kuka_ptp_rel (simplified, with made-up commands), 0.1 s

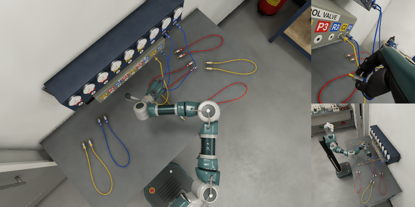R joints 101 51 -115 99 -142 106 -55, 596 -383 156, 23 -42 -88, 18 -87 46, 10, tips 14 29 124, 24 53 126, 5 55 125, -10 42 56, -22 42 51. Torso joints 681. Base. Camera 324 -124 1322, 16 -15 -97, -69 -72 0

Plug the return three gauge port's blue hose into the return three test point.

PTP_REL {A1 1.53, A2 -2.19, A3 -2.88, A4 -4.65, A5 2.62, A6 0.03, A7 0.61}
GRIP(0.0)
SET_thumb({thumb_x 0.2, thumb_y 1.0, thumb_z -0.5})
SET_index({index_x -0.6, index_y -1.5, index_z -0.7})
SET_ring({ring_x -0.2, ring_y 1.1, ring_z -1.1})
SET_torso({t1 -1.4})
